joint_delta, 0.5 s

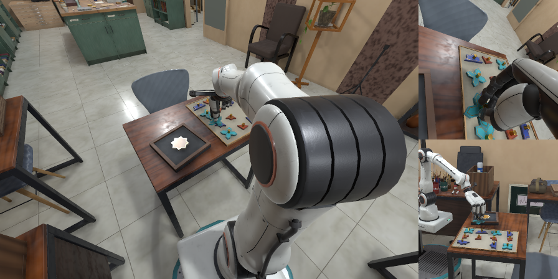R joints 16 -4 117 -14 33 0, 592 -138 107, 2 -2 -100, 94 -33 2, 4, tips 22 53 177, 34 78 178, 9 78 179, -14 57 90, -30 56 81. Torso joints 295. Base. Camera 15 126 612, 64 -26 -73, -37 -93 0

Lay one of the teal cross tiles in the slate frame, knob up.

R339398605315540770497t500502500i500500499m500498499r500500500l501500500 B500500500
